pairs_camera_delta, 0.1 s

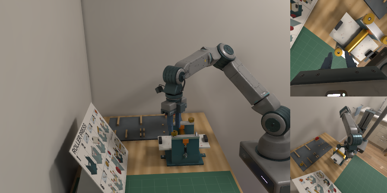R 120 126 1257, 4 93 35, 69 -28 66, 37. Base. Camera 753, -4 -93 -35

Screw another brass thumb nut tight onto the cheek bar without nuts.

position x=+1 y=+2 z=+1 rotation rx=+0.0 ry=-0.2 rz=-0.1 | base forward=+0 left=+0 turn_left=+0.0
